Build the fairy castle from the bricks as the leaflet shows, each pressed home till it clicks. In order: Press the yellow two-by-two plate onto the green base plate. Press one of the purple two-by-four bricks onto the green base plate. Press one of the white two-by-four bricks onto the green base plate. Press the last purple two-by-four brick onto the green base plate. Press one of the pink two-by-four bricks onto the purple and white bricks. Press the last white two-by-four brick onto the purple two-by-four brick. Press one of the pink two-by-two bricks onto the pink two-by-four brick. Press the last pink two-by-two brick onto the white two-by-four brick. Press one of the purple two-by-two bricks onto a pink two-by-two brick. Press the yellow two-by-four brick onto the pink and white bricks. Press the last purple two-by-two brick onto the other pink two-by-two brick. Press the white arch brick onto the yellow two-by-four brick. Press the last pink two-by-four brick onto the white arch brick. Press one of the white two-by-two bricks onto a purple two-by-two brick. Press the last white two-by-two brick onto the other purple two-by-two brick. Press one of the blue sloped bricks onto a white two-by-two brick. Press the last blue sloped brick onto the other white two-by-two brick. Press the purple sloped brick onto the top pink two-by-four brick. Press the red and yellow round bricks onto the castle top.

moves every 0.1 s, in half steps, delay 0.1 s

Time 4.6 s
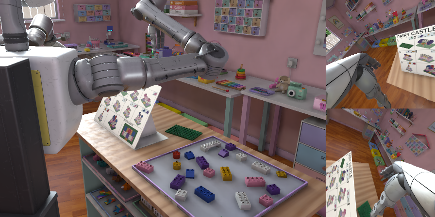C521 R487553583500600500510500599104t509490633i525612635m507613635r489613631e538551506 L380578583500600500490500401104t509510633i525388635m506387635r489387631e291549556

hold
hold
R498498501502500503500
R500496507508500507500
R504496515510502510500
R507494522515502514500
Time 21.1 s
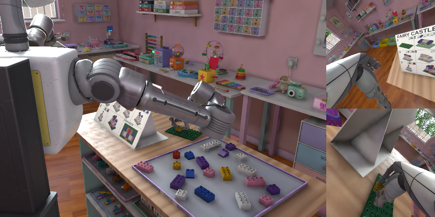C521 R517647572500600500422500563012t517532622i518573624m507548569r489545562e540595475 L381578583500600500490500401104t509510633i525388635m506387635r489387631e291549556

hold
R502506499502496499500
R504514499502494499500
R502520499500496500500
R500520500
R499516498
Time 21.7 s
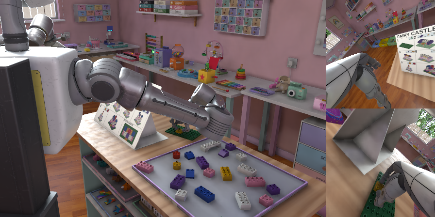C521 R517650572500600500421500561012t517532622i518573624m507548569r489545562e539596475 L381578583500600500490500401104t509510633i525388635m506387635r489387631e291549556

R499510498
hold
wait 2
Rt500503499i500497499
R499498498t500501500i500500501
Rt500499500i500501500
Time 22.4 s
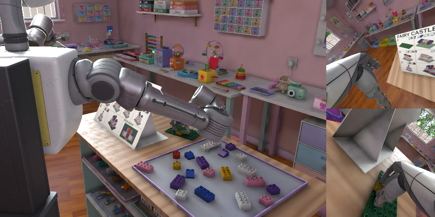C521 R518652572500600500421500561012t517532622i518573624m507548569r489545562e538598476 L381578583500600500490500401104t509510633i525388635m506387635r489387631e291549556

hold
R498498497t500498500i500502500
R498494497t500498500i500502500
R499484498t499494500i499506500m500500501
R500476497t499493500m500499505r500499505
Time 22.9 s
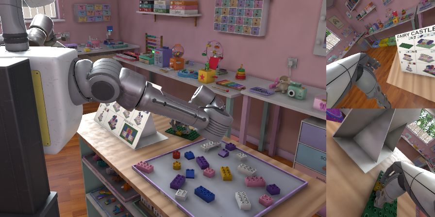C521 R518652572500600500421500561015t516530622i518575624m507548569r489545562e539598475 L381578583500600500490500401104t509510633i525388635m506387635r489387631e291549556

R510480490i499503500m500500506r500499506
R521488481m500500506r500499506
R523496480i500499500m500499506r500499505
R518502484
R508502491
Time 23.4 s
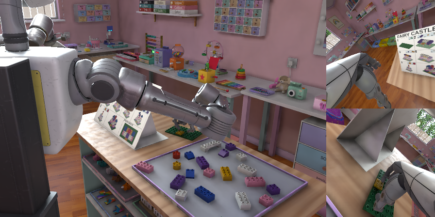C521 R522649569500600500421500561023t515524622i517579624m507547578r489544570e540595473 L381578583500600500490500401104t509510633i525388635m506387635r489387631e291549556

Rm500500501r500500501
R499498498
hold
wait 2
R497516500
R497532500
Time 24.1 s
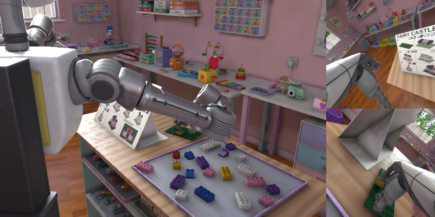C521 R523650569500600500421500561023t515523622i517578624m507547580r489543571e540595472 L381578583500600500490500401104t509510633i525388635m506387635r489387631e291549556

R497532500
R499526496
R500524497
R502522496i499503503
hold
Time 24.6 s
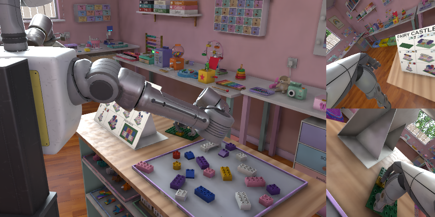C521 R522653569499600502421498561021t515523622i518576621m507547580r489543571e539598473 L380578583500600500490500401104t509510633i525388635m506387635r489387631e291549556

Ri499505504
R502520496i499505505
R502510496i499506505
R502498496
R500490497i499506504
R499478498e502494506
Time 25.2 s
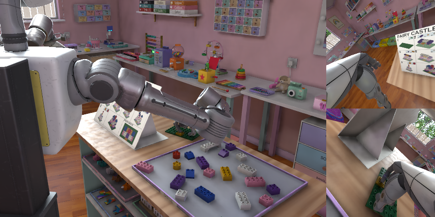C521 R523653569499600501420498561022t515523622i517577624m507547580r489543571e540597472 L380578583500600500490500401104t509510633i525388635m506387635r489387631e291550556

R498462497i499504502
R496448495i500499499
R498454497i500497498
R497472500i501496497
R498486501
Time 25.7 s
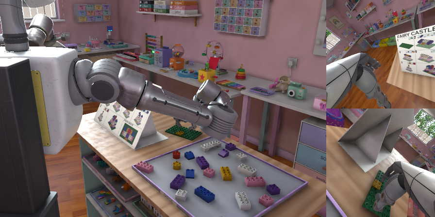C521 R523644569500600500421500561024t515524622i516580625m507547580r489543571e542593472 L381578583500600500490500401104t509510633i525388635m506387635r489387631e291549556

R499494498
hold
hold
hold
hold
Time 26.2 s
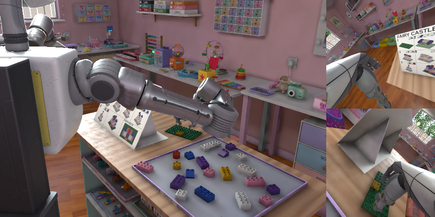C521 R523642569500600500421500561023t515523622i517578623m507547580r489543571e542592472 L381578583500600500490500401104t509510633i525388635m506387635r489387631e291549556

Rt500499501i500502502m500500501
Rt498494506i500509508m499501512
Rt496483511i502521512m498515537
Rt495473510i507528509m499539550
Rt496475504i506522502m501561538
Ri506510499m502544518
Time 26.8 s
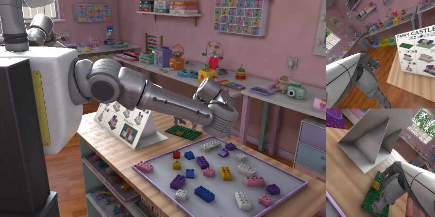C521 R523643569500600500421500561072t510501635i521607636m505572627r489543571e542592472 L381578583500600500490500401104t509510633i525388635m506387635r489387631e291549556

Rt499493498i503503499m502527502
Rm501511500
hold
R499492496500498500500t501506501i501500500m500494500
R500482490500496500500t501509501i500496500m500489500
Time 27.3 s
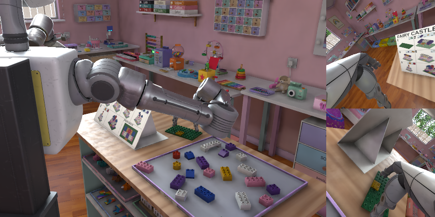C521 R523643569500600500421500561104t509491633i525609636m507612636r489543571e542592472 L381578583500600500490500401104t509510633i525388635m506387635r489387631e291549556

R504474472500488500500t502511501i500493500m500489500
R509470446500480500500t502511500i500494499m500491500
R512474423500470500500t502510500m500491500
R514482409500466500500t502510500i500496499m500490500
R516490405500464500500t502510500i500493500m500489500
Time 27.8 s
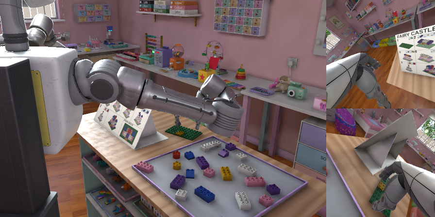C521 R525637557500600500411500546074t512508634i525600636m507595636r489543571e545588465 L381578583500600500490500401104t509510633i525388635m506387635r489387631e291549556

R517494404498462501500t501503500i500490500m500495500e507482450
R517496404498462501500t500503500i500490500m500496500e505484454
R517496404497462500500t500499500i500502500e505478451
R516498402497462500500t501512499i500499500m500493499r500500499
R516498402497462500500t500499500i500498500m500499500r500500501
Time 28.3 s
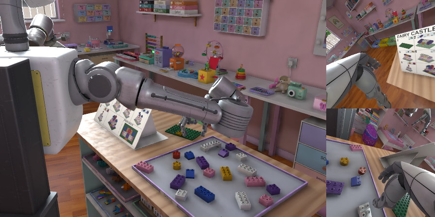C521 R530635532500600501401500514058t513514634i525592636m507586636r489543571e547582450 L381578583500600500490500401104t509510633i525388635m506387635r489387631e291549556

R517502404498462501500t500501500i500497500r500500501
R517510407500462500500i500496499
R514518416497468500500i500496500
R511520429497472500500i500497500r500500499
R509518448497480500500e495500481
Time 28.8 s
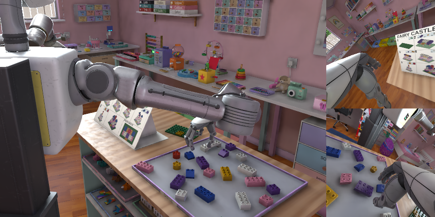C521 R535638509500600501401500483052t513517634i525586636m507585636r489543572e547574437 L381578583500600500490500401104t509510633i525388635m506387635r489387631e291549556

R505512466499488498500
R501506482500494500500
R500502490
R499500496
R498498497
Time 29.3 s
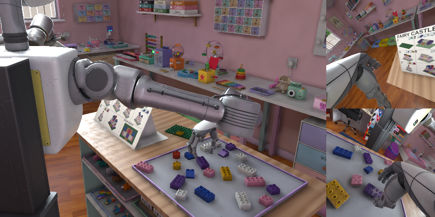C521 R536641503500600500403500475052t513517634i525585636m507585636r489543571e546573433 L381578583500600500490500401104t509510633i525388635m506387635r489387631e291549556

hold
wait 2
R496512498t500503500i500496500m500496500
R494526499t501504500i500495500m500495500
R494534499t501504500i500495500m500495500
R497534500t501504500i500494500m500494500
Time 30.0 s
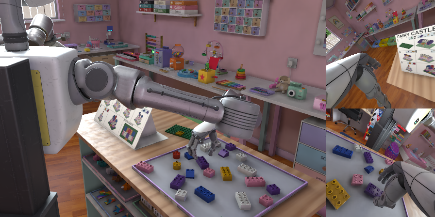C521 R535644503500600500403500475047t513519634i525582636m507582636r489543571e546575433 L381578583500600500490500401104t509510633i525388635m506387635r489387631e291549556

R499526498t501504500i500494500m500494500
R499512498t501504500i500494500m500494500
R498504497499502498500t501504500i500494500m500494500
Rt501504500i500494500m500494500
Rt501504500i500494500m500494500
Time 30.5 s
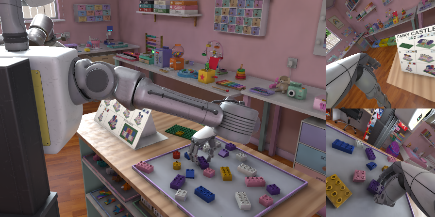C521 R535650503500600500403500475032t514525634i525573636m507573636r489543571e545578434 L381578583500600500490500401104t509510633i525388635m506387635r489387631e291549556

Rt500501500i500498500m500499500
Rt501517495i499492497m499493496r500500499
Rt504534488i498484494m499485492r500500497
R499496498t505544481i497479491m499480490r500500497
R497492500t505542482r500500497
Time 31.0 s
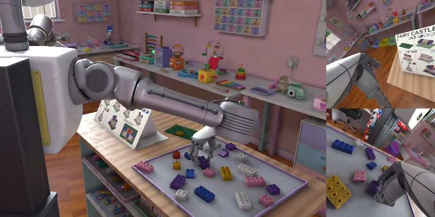C521 R535650503500600500403500476026t515527634i526570635m507570635r489544570e545578434 L381578583500600500490500401104t509510633i525388635m506387635r489387631e291549556

R496482498t505542482i497478492m499479491r500500497
R498472497t505542482r500500497
R499464498t505542481m498479490r500500497
R499460498t505542482r500501497
R498472497t505542482r500501497
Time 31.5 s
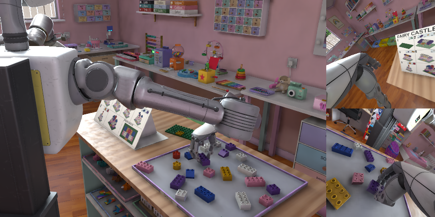C521 R535645503500600500403500475025t515528634i527569635m509570635r489544565e546575433 L381578583500600500490500401104t509510633i525388635m506387635r489387631e291549556

Rt505542481i496478491
R497498500t505542481r500501498
Rt505542481
R498496501t505542481r500501499
R496488505500502500500t505542482r500501499
